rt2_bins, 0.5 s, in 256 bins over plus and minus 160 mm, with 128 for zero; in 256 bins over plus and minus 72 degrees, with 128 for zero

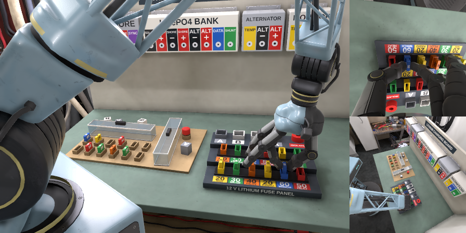R 661 -100 67, -8 12 -99, -51 85 14, 4, tips 0 -14 175, 30 100 174, 0 14 178, -30 94 176. Camera -12 -388 527, 63 66 -41, 70 -71 -6

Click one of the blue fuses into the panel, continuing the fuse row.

0 128 128 128 128 128 128 231 128 123 128 128 132 126 128 133 128 128 133 126
